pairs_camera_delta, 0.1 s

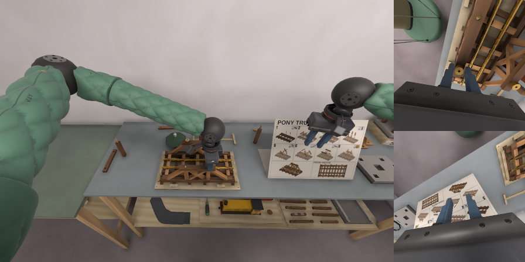R 435 45 577, 1 72 69, -96 -19 20, 32. L 52 148 668, 0 73 68, -7 -68 73, 26. Base. Head 1 43. Camera 1594, 0 -73 -69

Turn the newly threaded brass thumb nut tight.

R: position x=+0 y=+0 z=+0 | L: position x=+0 y=+0 z=+0 rotation rx=-0.1 ry=-20.4 rz=-19.2 | base forward=+0 left=+0 turn_left=+0.0 | head pan=-0.1 tilt=+0.0
